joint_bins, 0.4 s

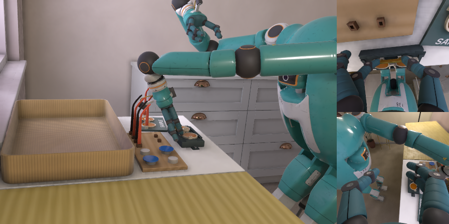R joints 64 63 -2 107 134 -90 51, 401 -150 334, -24 87 -44, 97 24 -5, 59, tips 0 -39 145, 12 38 146, -12 38 146. L joints 106 8 -68 22 -85 104 -59, 534 -21 39, -43 0 -90, -9 -99 5, 74, tips 0 27 145, 12 -91 136, -12 -36 147. Torso joints 413. Base. Camera 857 1116 432, -24 -93 -28, -97 23 7

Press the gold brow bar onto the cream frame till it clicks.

128 128 128 128 128 128 128 122 128 128 128 128 128 128 128 128 128 128 128 128 129 128 128 128 181 128 141 130 128 124 126 128 114 129 128 128 128 128
